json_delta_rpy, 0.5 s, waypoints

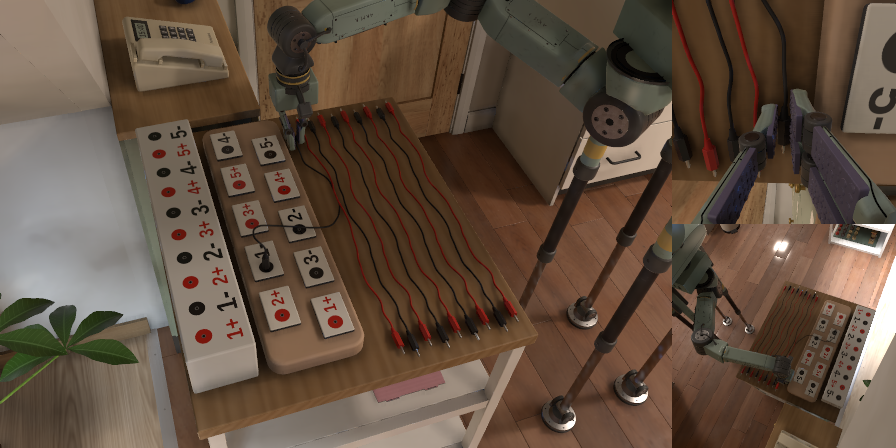R 780 -246 26, -2 -3 -100, 100 3 -2, 10. Base. Camera 1041 749 920, -23 -62 -75, -95 30 4

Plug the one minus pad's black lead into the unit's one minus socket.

{"arm": {"position": {"x": 1.0, "y": 87.8, "z": 67.0}, "rotation": {"roll": 31.8, "pitch": 12.9, "yaw": -0.8}, "grip": 0.00}}
